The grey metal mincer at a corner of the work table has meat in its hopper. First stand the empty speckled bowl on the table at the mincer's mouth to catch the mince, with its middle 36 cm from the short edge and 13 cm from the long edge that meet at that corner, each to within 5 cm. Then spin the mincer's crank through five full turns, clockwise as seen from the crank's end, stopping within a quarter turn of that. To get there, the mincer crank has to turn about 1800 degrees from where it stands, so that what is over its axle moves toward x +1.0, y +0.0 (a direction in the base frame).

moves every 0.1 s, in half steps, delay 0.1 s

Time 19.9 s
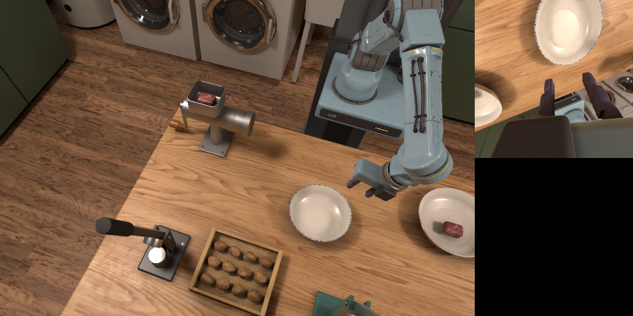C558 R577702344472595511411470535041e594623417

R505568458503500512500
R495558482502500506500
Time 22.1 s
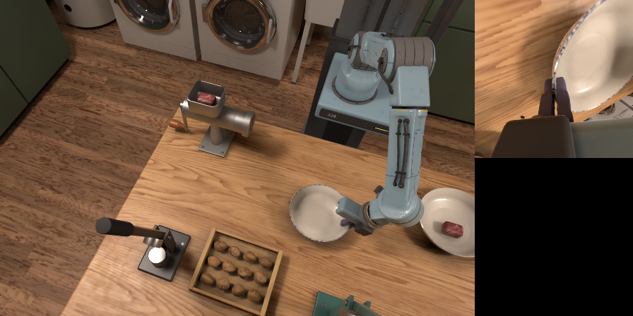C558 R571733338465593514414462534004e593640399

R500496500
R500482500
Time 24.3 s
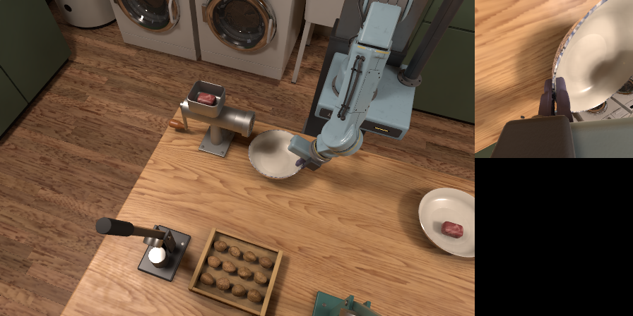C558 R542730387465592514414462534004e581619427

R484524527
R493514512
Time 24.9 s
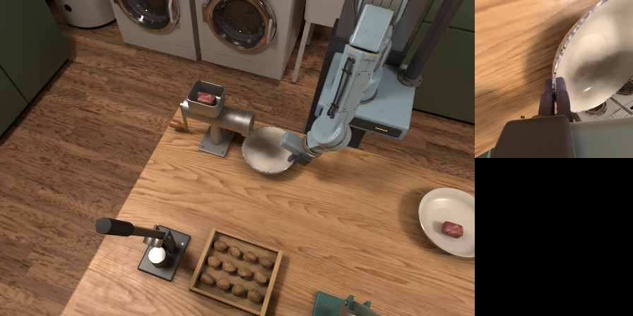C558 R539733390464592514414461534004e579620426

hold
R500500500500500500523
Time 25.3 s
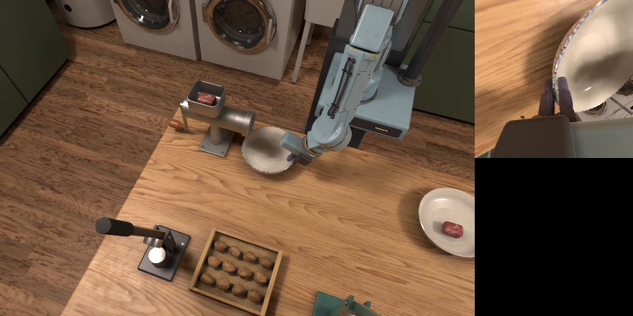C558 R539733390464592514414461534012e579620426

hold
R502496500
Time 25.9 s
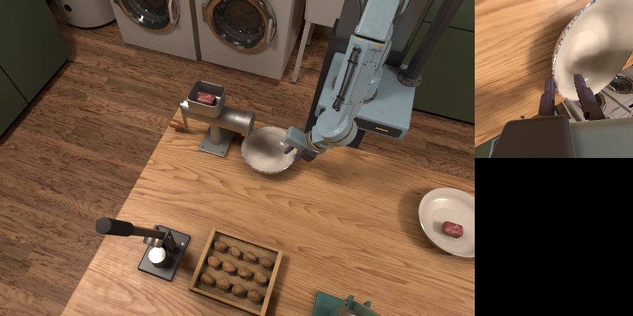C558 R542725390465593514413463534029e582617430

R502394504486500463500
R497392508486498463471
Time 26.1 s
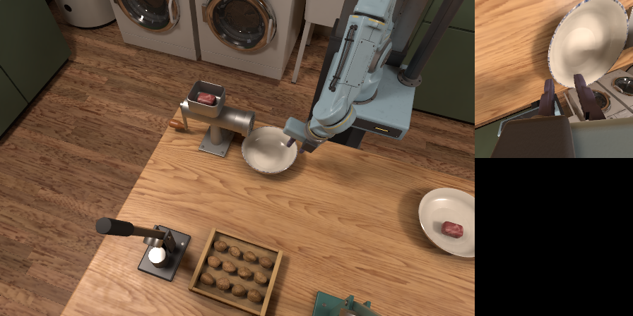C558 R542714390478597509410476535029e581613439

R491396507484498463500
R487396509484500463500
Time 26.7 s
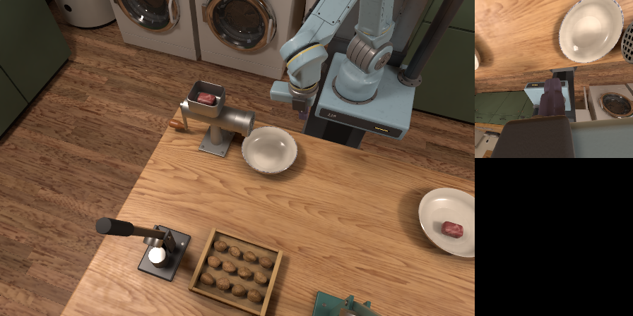C558 R539680392518598494408519536000e581607456

R496464502491498477500
R498488500
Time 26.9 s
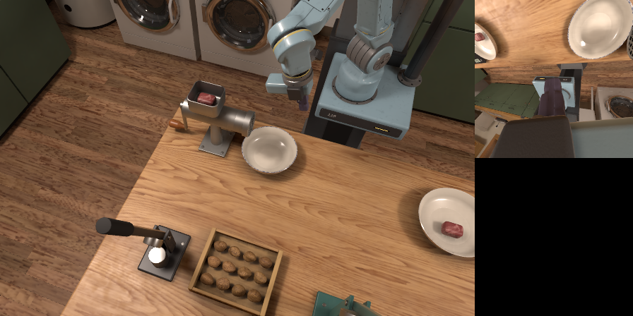C558 R539673393529595489411531534000e579608457

R500500500
hold
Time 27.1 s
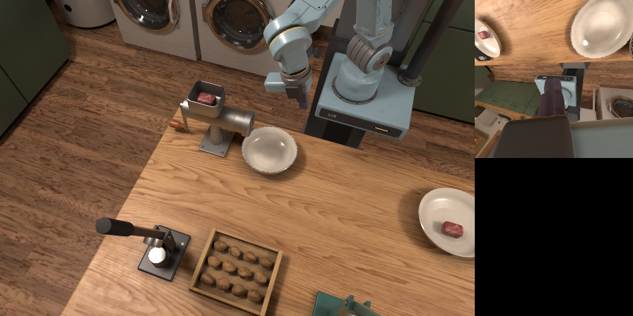C558 R539673393531595489412533533000e578608457

hold
hold
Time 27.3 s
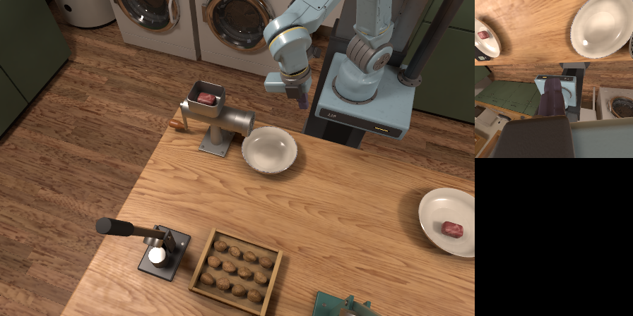C558 R539673393531595489412533533000e578608457

B500498500
B500493500
B500485500
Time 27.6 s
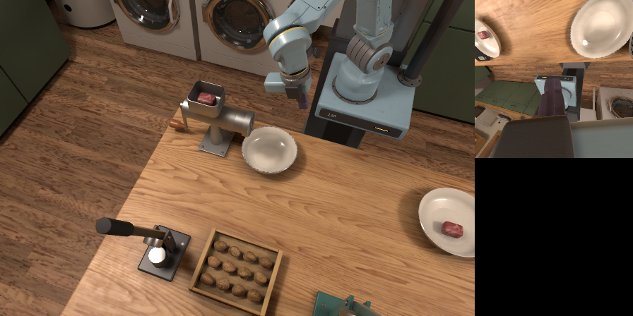C558 R539673393531595489412533533000e577608457

B501476500
B501469500
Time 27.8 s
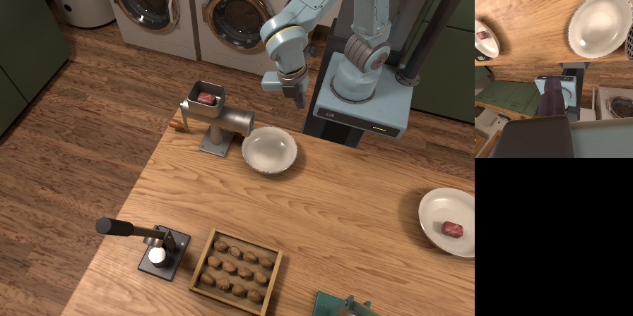C558 R536673394531595489412532533000e575608458

B500461501
B501455501
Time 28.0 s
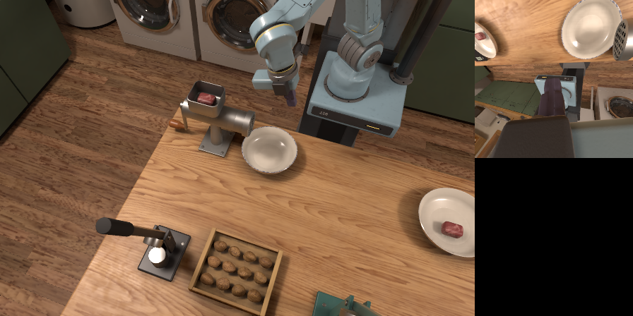C558 R528673397531595489412533533000e564608462

B502450500
B501444500
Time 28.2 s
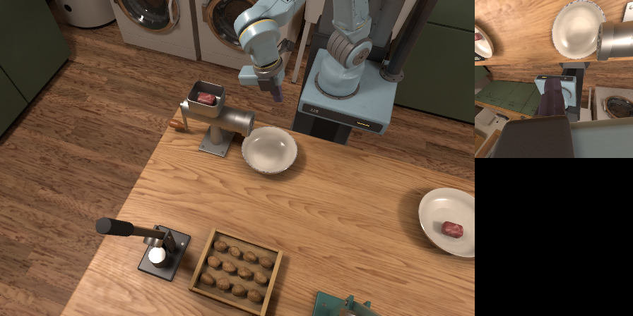C558 R521673400531595489411533533000e560608464

B500440501
B501437501
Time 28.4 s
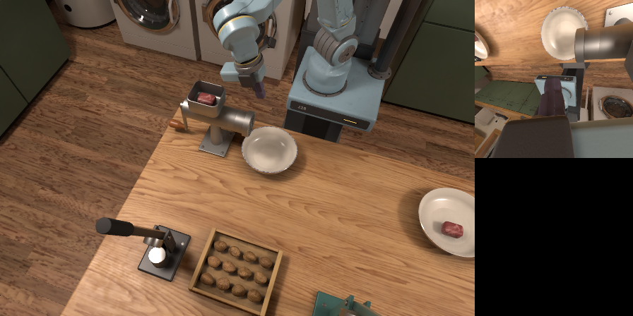C558 R506673405531595489412533533000e542608470

B502434500
B501432500
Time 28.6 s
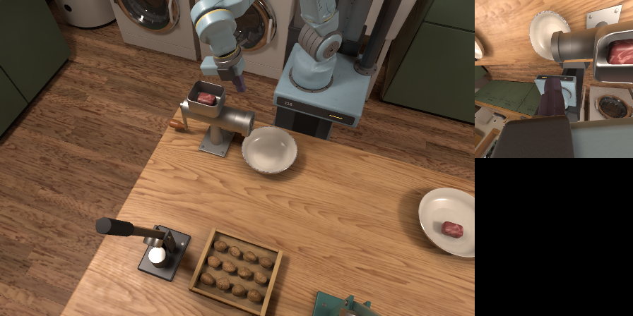C558 R497673408531595489411533533000e535608473

B501430501
B501432501
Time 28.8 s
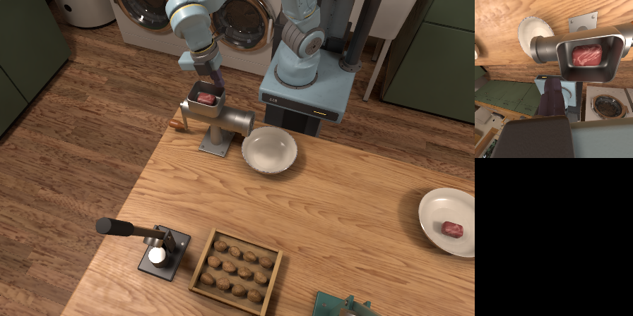C558 R479673415531595489411533533000e514608480

B501433501
B501436500
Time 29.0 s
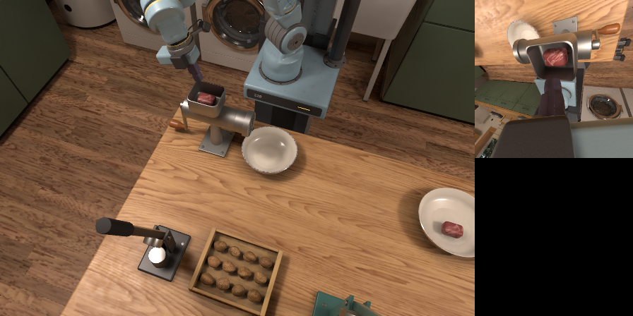C558 R469673418531595489411533533000e507608483

B501438500
B501443500
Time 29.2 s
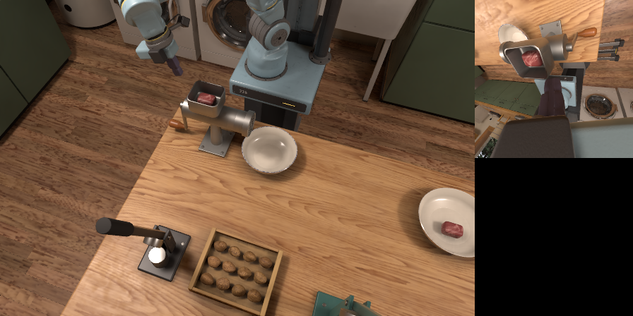C558 R455673423531595489411533533000e494608488

B501447501
B501454501
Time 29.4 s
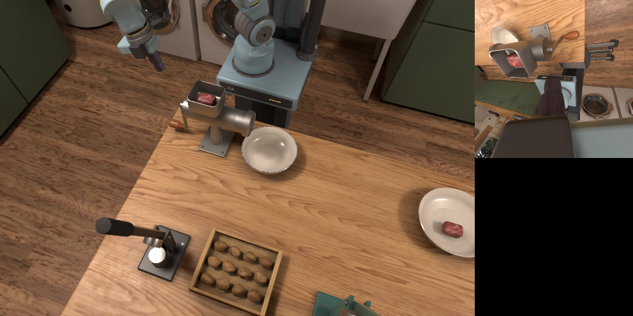C558 R440673429531594489411533533000e476608494

B500459501
B500466500
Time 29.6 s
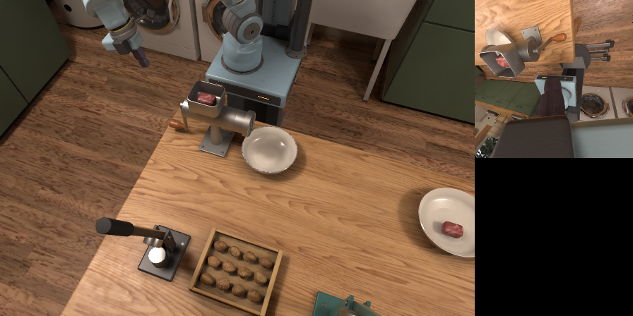C558 R433673431531595489411533533000e472608496

B501473500
B501482500
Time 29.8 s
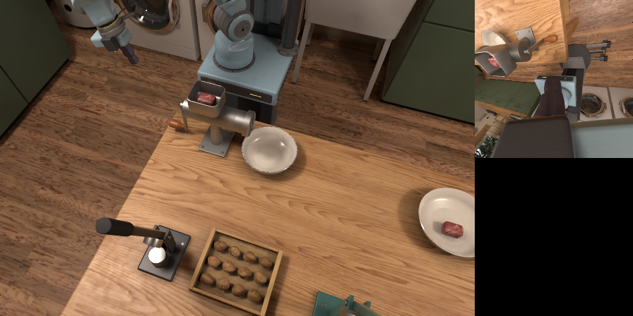C558 R426673434531595489411533533000e465608498

B500490500
hold
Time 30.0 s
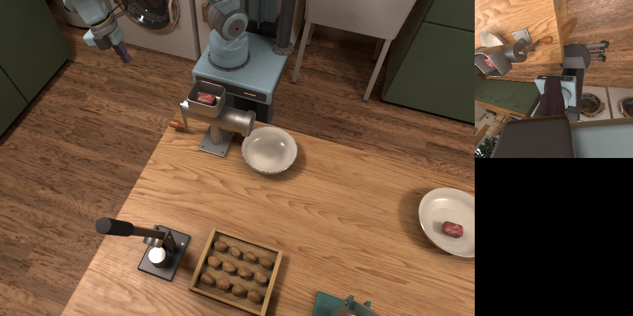C558 R421673435531594489411533533000e460608500

hold
hold
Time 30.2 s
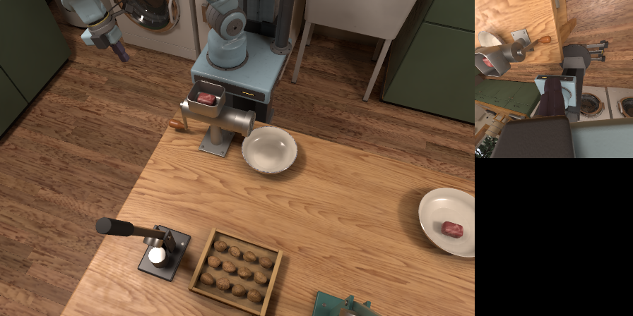C558 R421673436531595489411533533000e460608500

hold
hold
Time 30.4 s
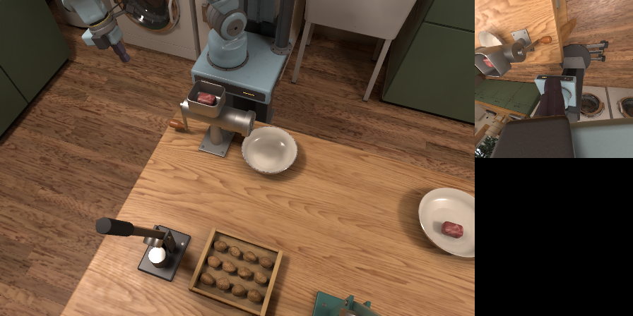C558 R421673435531595489411533533000e460608500

hold
R504520494495500486500
R509544489488500469500
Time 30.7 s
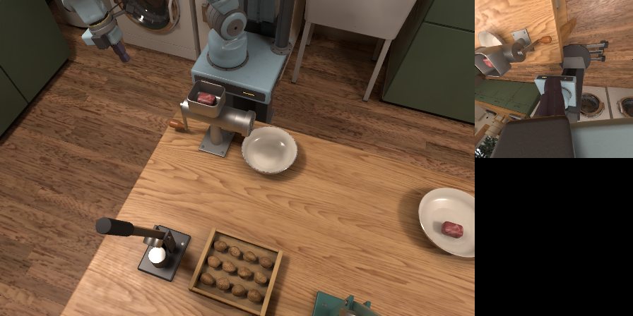C558 R421673435531595489411533533000e460608500

R509566485486500463500
R511574483486500465500
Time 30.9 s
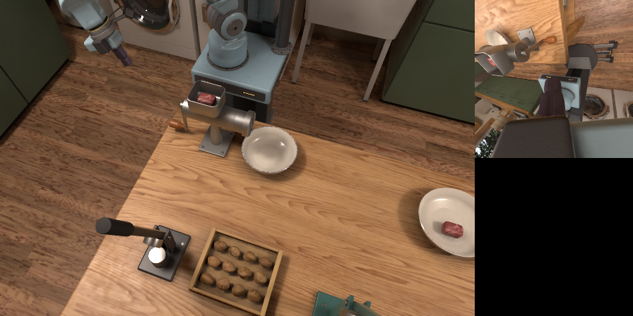C558 R422678434541590485416544531000e456610499

R513580481486500463500
R509580481486500463500
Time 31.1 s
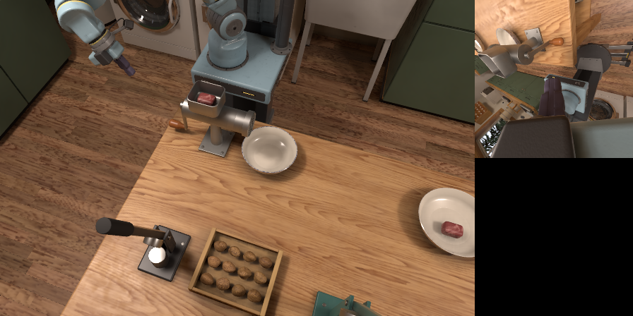C558 R424686432553583481422556529000e449613497

R511580483486500463500
R511580483486500465500
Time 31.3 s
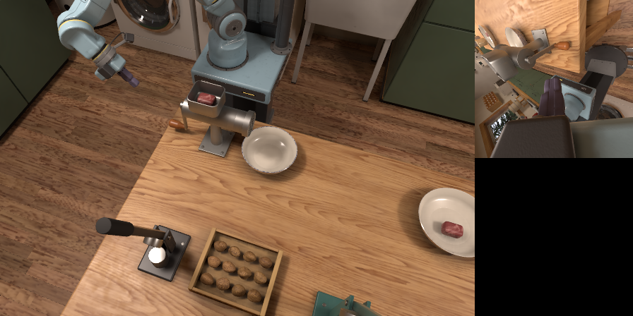C558 R425696430567571476434571524000e437620493

R509580483486500465500
R511580481486500465500
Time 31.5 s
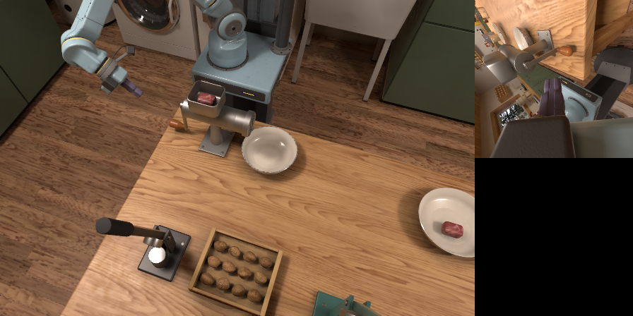C558 R426703428573563474441578522000e433623492

R515578481486502465500
R521576479486500463500
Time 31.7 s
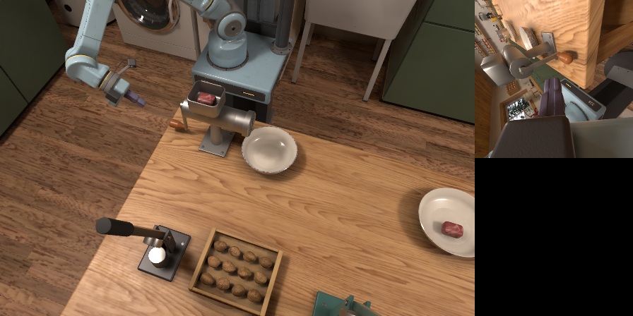C558 R427712426581551471452586517000e424632489

R532568478488500465500
R544562475488500467500
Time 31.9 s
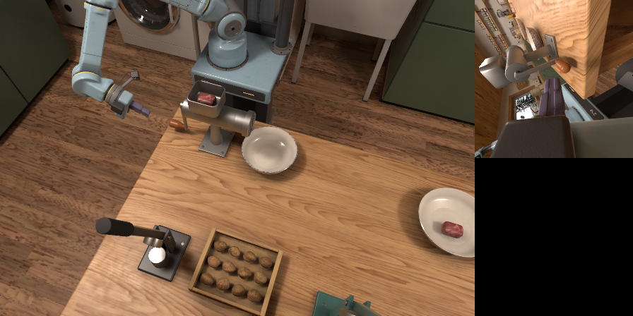C558 R431722423589534468468594511000e412646486

R558550474488500471500
R564540472492500475500
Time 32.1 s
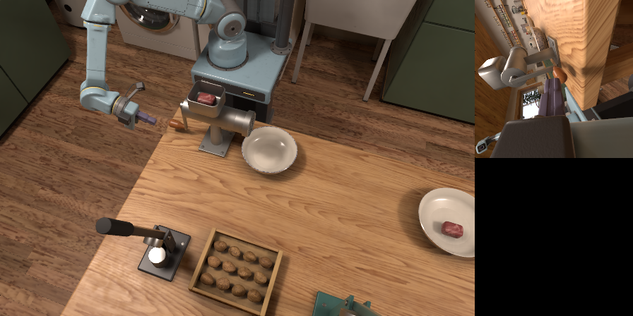C558 R434727421591525467477597508000e410651485

R556524478495502486500
R541514485
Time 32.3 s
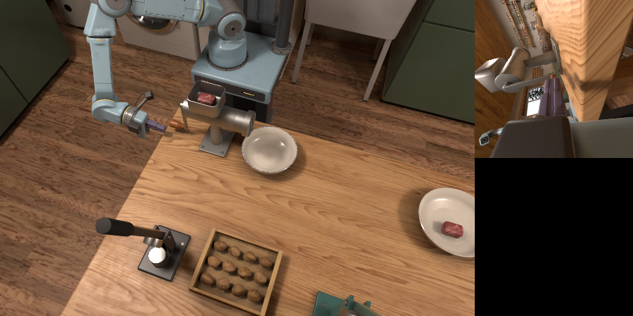C558 R442731418593514467486599505000e407658482

R520506493500500500500
hold
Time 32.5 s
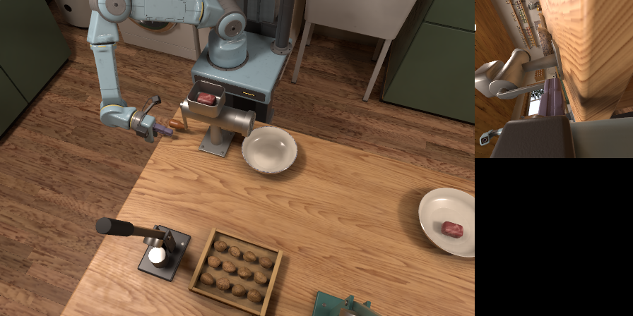C558 R447733416593512466489599504000e407660479

R500500500
hold
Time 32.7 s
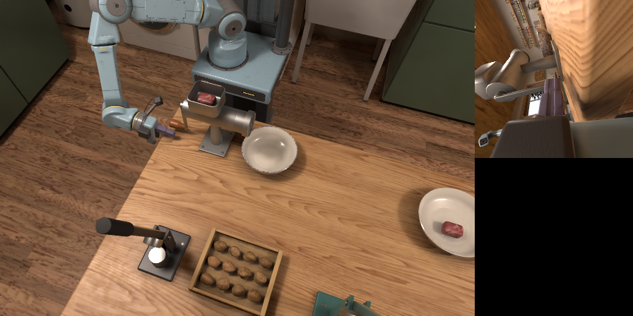C558 R447733416593512466489599504000e407660479

R502500502
R507502516
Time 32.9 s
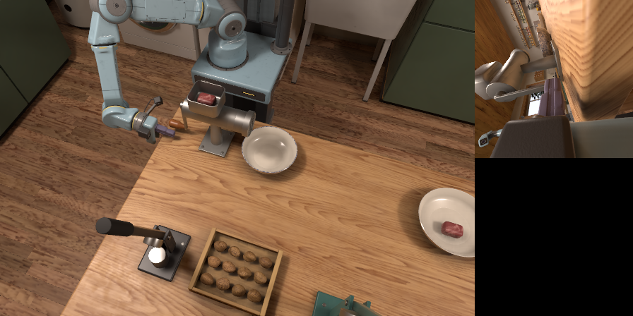C558 R447733416593512466489599504000e407660479

R512502535502502500500
R520500559
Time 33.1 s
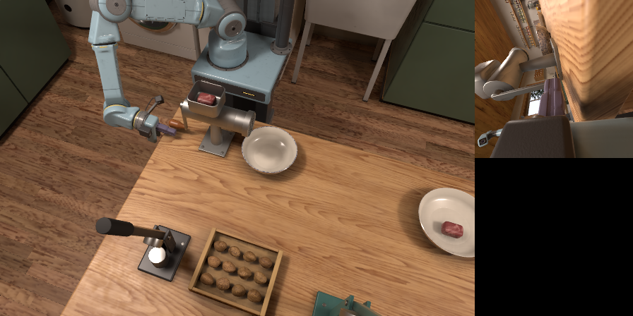C558 R448734418593512466489599504000e407659480

R529496582
R535480601
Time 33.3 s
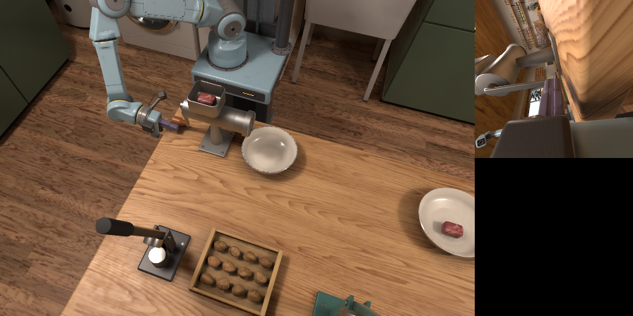C558 R450733424593512465489599505000e407657483

R537460605
R536440599
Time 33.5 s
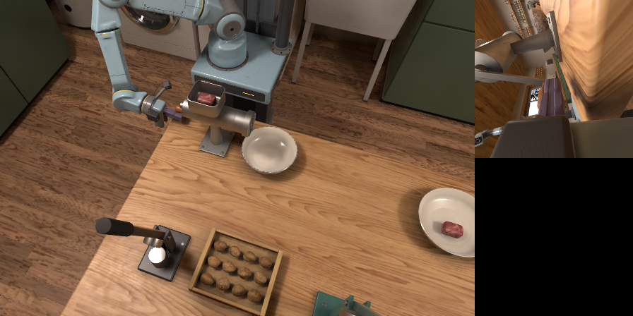C558 R454730434593512465489599505000e407653488

R532422586
R528404566
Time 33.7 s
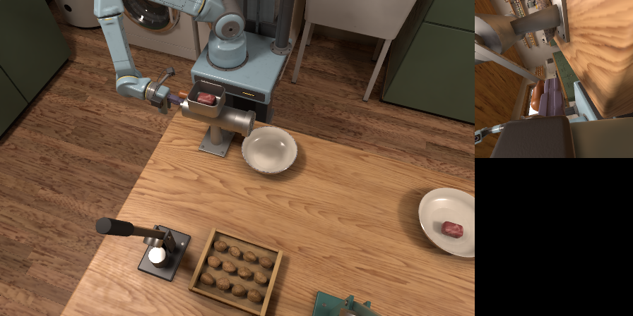C558 R457724443593513465488599506000e409646495

R523390546
R513384519
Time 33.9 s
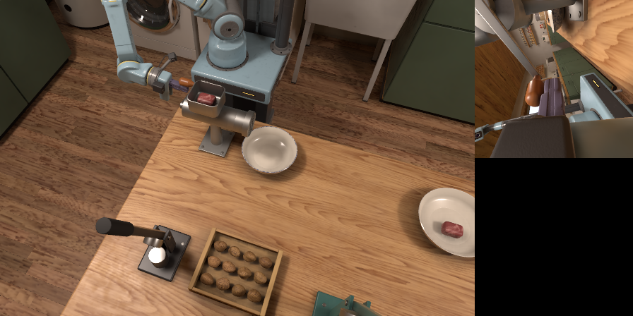C558 R459714449593513465488599505000e415636502

R506382500
R502384476
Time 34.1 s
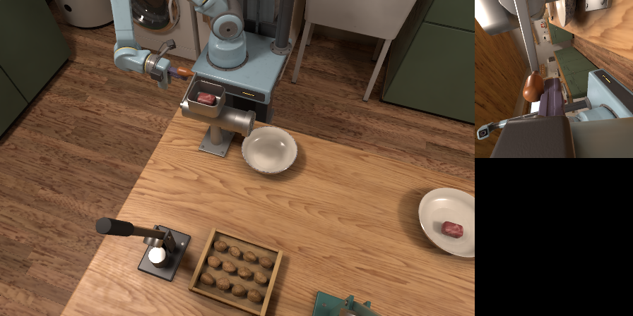C558 R458699450593513465488599506000e427623509

R497390458
R490398437
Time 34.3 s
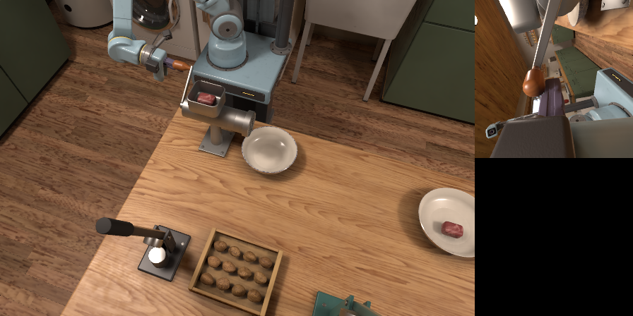C558 R457691448593513465488599506000e431620509

R481416419
R469438400
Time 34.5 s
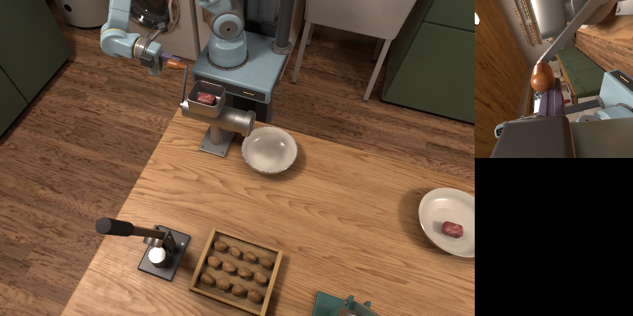C558 R456681441593513466488599506000e437617509

R463458389
R461484387498500498500
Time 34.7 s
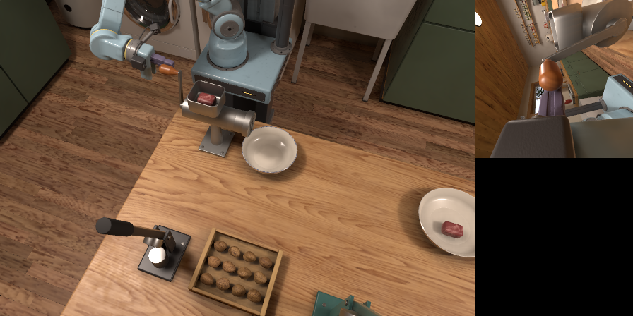C558 R452675428593513466488599505000e435619502

R461508385
R463532391
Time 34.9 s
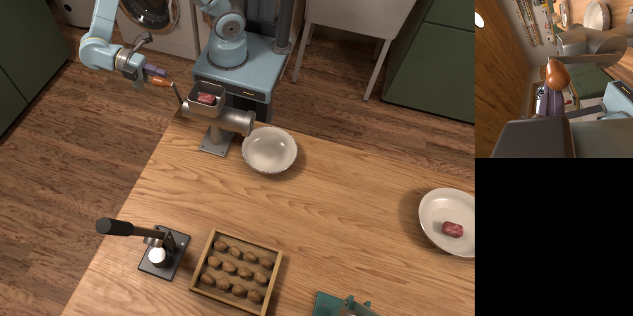C558 R448675420593513466488599505000e432622499

R467554398
R472576410
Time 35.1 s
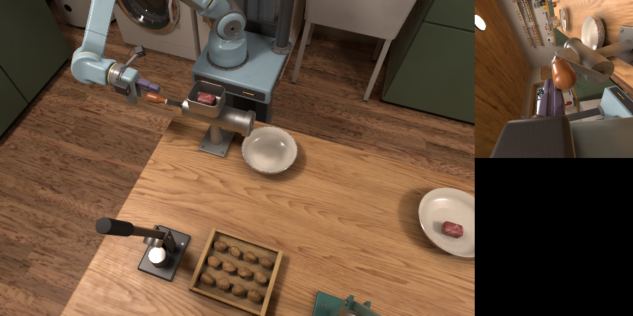C558 R444679410593512466489599505000e427628491

R477592426
R483608451
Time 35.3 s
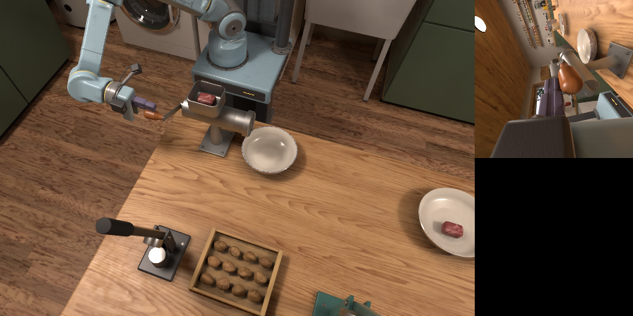C558 R441689400594511467489599504000e420640480

R490620471
R498622496
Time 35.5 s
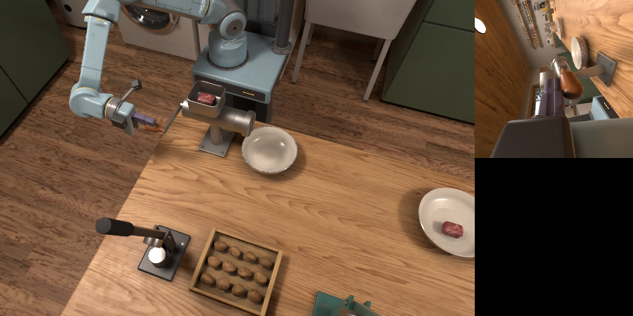C558 R440698397593511466490599504000e418644478

R505618514
R512616537
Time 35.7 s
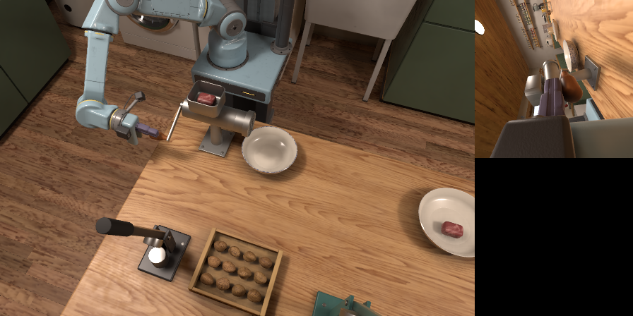C558 R441710398593511466490599504000e414651475

R519608553
R527588574e479520519
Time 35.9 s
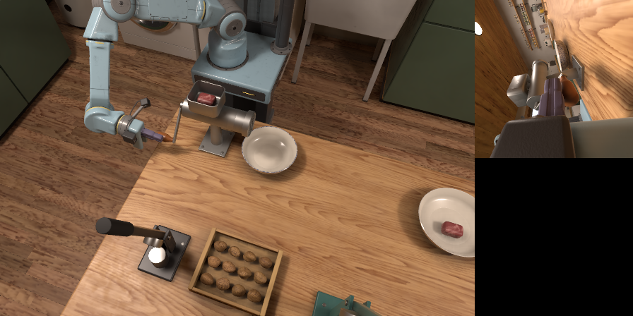C558 R442721402593511466489599504000e411657475

R534566590
R539546603
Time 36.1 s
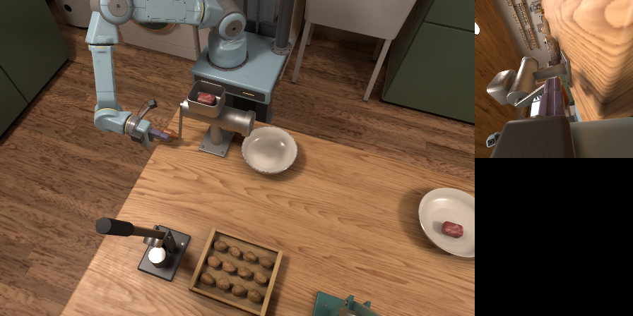C558 R445729410593511465489599504000e409659477

R541526611
R541498613
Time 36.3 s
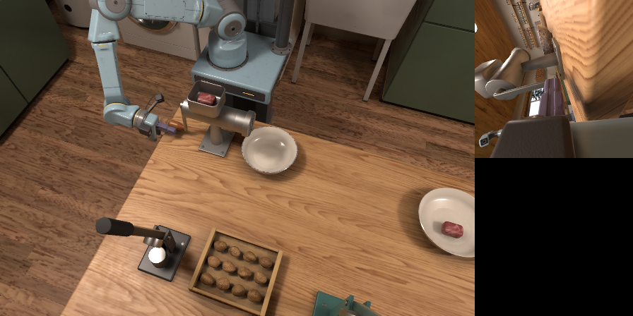C558 R449733421593511465490599504000e407659481

R541476609
R539452603500498502500
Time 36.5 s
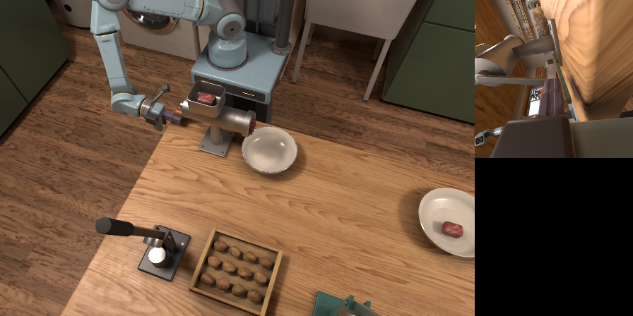C558 R454730434593512465489599505000e407652491

R536434595
R531414578
